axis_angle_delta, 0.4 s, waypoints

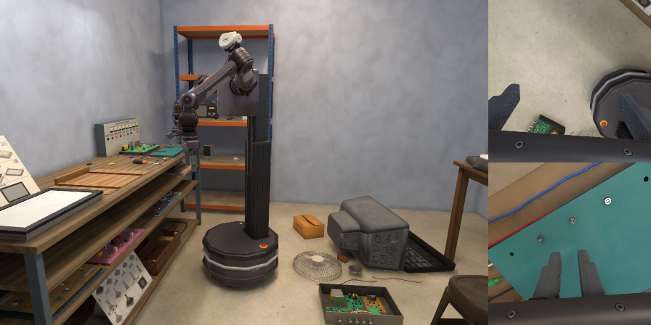R 265 -673 830, 0 0 -100, 80 60 0, 18. L 439 455 897, 0 0 -100, 0 -100 0, 110. Base. Camera 742 1768 1223, -38 -90 -23, -92 39 1

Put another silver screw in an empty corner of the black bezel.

right position: -3.6 -1.2 -0.7; rotation: 0.01 0.01 1.00 12.3
left position: 0.0 0.0 0.0
